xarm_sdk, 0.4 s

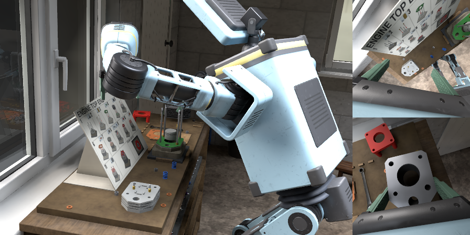R 696 -431 98, 46 16 -87, 35 -94 1, 104. L 441 327 341, -1 0 -100, -51 -86 0, 110. Base. Camera -434 1259 665, 54 -79 -29, -81 -58 7
right.set_servo_cartesian([696.4, -430.8, 98.3, 179.3, -29.2, 21.0])
right.set_gripper_position(804)
left.set_servo_cartesian([440.9, 326.6, 341.2, 179.7, 0.4, -30.6])
left.set_gripper_position(850)
base.move(0.0, 0.0, 0.0)

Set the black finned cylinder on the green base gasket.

right.set_servo_cartesian([666.0, -365.4, 152.5, 179.8, -30.5, 3.5])
right.set_gripper_position(726)
left.set_servo_cartesian([439.1, 328.1, 341.2, 179.7, 0.3, -30.6])
base.move(0.0, 0.1, 0.0)
